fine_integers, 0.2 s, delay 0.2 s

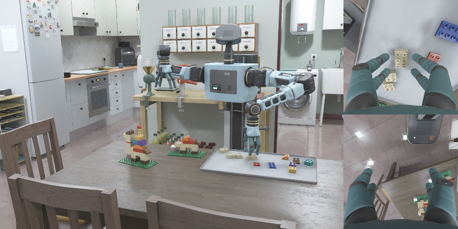R 291 -318 334, 0 0 -100, 0 100 0, 112, tips 19 -66 131, 19 66 131, -19 66 131, -19 -66 131. L 356 341 51, 0 0 -100, 67 74 0, 46, tips 18 31 131, 19 -31 131, -19 -32 131, -19 31 131. Camera 1879 1183 609, -72 -66 -21, -67 74 -2
29150,-31841,33397,-7,-31396,12,11170,1857,-6590,13114,1857,6574,13119,-1857,6573,13120,-1857,-6574,13120,35596,34100,5085,11259,29302,-40,4642,1842,3131,13141,1857,-3131,13116,-1857,-3152,13080,-1857,3138,13109

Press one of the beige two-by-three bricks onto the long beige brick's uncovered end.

29166,-31833,33399,-8,-31401,-9,11170,1857,-6583,13116,1857,6567,13123,-1857,6567,13123,-1857,-6567,13123,35610,34119,2367,11272,29294,-29,3183,1842,2300,13142,1857,-2404,13118,-1857,-2527,13079,-1857,2412,13111
